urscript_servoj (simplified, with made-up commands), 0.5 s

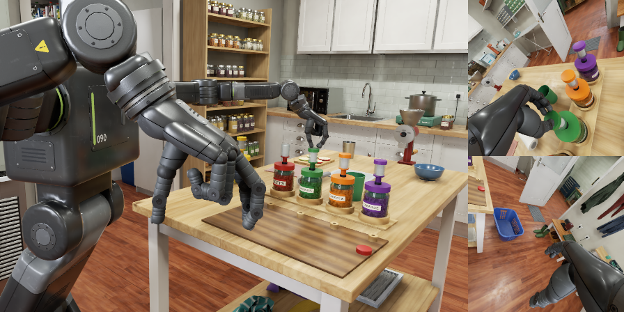R joints 68 81 -47 115 85 -76 18, 415 -363 316, 0 0 -100, 97 26 0, 91, tips 15 -6 124, 24 100 125, 6 100 125, -10 41 66, -21 39 60. L joints 86 76 -82 62 82 -56 9, 502 653 229, 2 0 -100, -93 -36 -1, 13, tips 15 -33 125, 24 -61 125, 6 -61 125, -10 -41 66, -21 -40 60. Torso joints 389. Base. Camera 551 -765 480, -24 95 -21, 97 25 3
right: servoj([1.1942, 1.4221, -0.8121, 2.0113, 1.4878, -1.3282, 0.3188])
right: rq_move(14)
right: set_thumb([0.015, -0.006, 0.124])
right: set_index([0.024, 0.100, 0.125])
right: set_middle([0.006, 0.100, 0.125])
right: set_ring([-0.010, 0.041, 0.066])
right: set_little([-0.021, 0.039, 0.060])
left: servoj([1.5073, 1.3299, -1.4344, 1.0881, 1.4363, -0.9742, 0.1540])
left: rq_move(220)
left: set_thumb([0.015, -0.033, 0.125])
left: set_index([0.024, -0.061, 0.125])
left: set_middle([0.006, -0.061, 0.125])
left: set_ring([-0.010, -0.041, 0.066])
left: set_little([-0.021, -0.040, 0.060])
set_torso([0.389])
set_base([0.000, 0.000, 0.0000])

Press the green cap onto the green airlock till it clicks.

right: servoj([1.1937, 1.4219, -0.8124, 2.0104, 1.4878, -1.3275, 0.3179])
right: rq_move(13)
right: set_thumb([0.015, -0.006, 0.125])
left: servoj([1.5758, 1.3013, -1.3960, 1.1330, 1.3714, -1.0855, 0.2125])
left: rq_move(97)
left: set_thumb([0.015, -0.009, 0.124])
left: set_index([0.024, -0.082, 0.125])
left: set_middle([0.006, -0.082, 0.125])
left: set_little([-0.021, -0.040, 0.059])
set_base([0.000, 0.000, -0.0001])
